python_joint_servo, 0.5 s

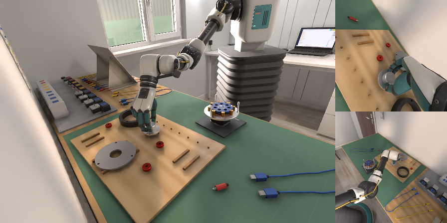R joints 39 39 61 30 -65 1, 564 -580 47, 0 0 -100, 94 -33 0, 31, tips 15 22 124, 24 68 125, 6 69 125, -10 40 63, -21 39 57. Torso joints 353. Base. Camera 1091 -485 387, -88 -5 -48, 0 100 -9
arm.servo_j([0.673, 0.677, 1.061, 0.530, -1.141, 0.016])
arm.gripper.move(0.031)
arm.move_thumb(0.015, 0.022, 0.124)
arm.move_index(0.024, 0.068, 0.125)
arm.move_middle(0.006, 0.069, 0.125)
arm.move_ring(-0.010, 0.040, 0.063)
arm.move_little(-0.021, 0.039, 0.057)
torso.move(0.353)
base.move(0.000, 0.000, 0.000)

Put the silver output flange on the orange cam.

arm.servo_j([0.688, 0.698, 1.118, 0.535, -1.209, 0.037])
arm.gripper.move(0.016)
arm.move_thumb(0.016, 0.035, 0.121)
arm.move_index(0.023, 0.061, 0.123)
arm.move_middle(0.006, 0.062, 0.123)
arm.move_ring(-0.010, 0.041, 0.057)
arm.move_little(-0.021, 0.040, 0.053)
